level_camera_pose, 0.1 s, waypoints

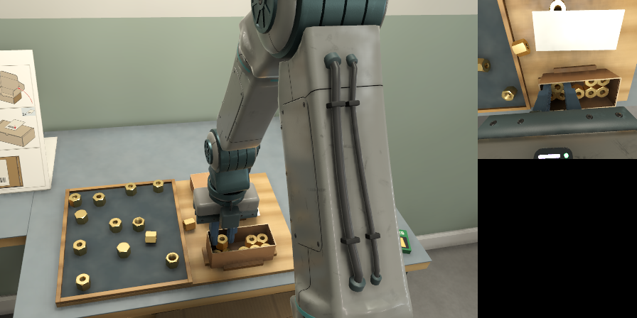R 25 658 536, 0 100 1, 97 0 23, 21. Base. Camera 1509, 6 65 76, 100 -9 0
R506664384500600501597500523021 B500500500

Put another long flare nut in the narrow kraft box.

R506667384500600501597500523013
